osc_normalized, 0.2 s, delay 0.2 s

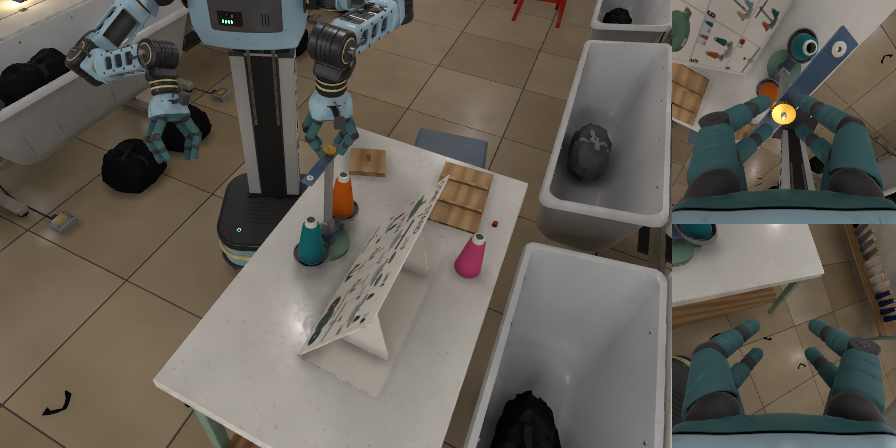R 542 -108 251, 63 17 -76, 63 -69 36, 50, tips 18 -33 131, 19 33 131, -19 33 131, -19 -33 131. L 581 241 326, 0 0 -100, 21 -98 0, 26, tips 19 22 130, 19 -21 130, -19 -21 130, -19 21 130. Base. Camera 1357 250 942, -67 1 -74, -2 100 3

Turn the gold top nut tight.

[0.000, 0.000, 0.000, 0.000, 0.000, 0.000, 0.11, 0.000, 0.000, 0.000, 0.000, 0.000, 0.000, 0.000, 0.000, 0.000, 0.000, 0.000, 0.000, 0.001, -0.004, -0.041, -0.002, 0.004, 0.115, 0.47, 0.000, 0.000, 0.000, 0.000, 0.000, 0.000, 0.000, 0.000, 0.000, 0.000, 0.000, 0.000, 0.000, 0.000, 0.000]
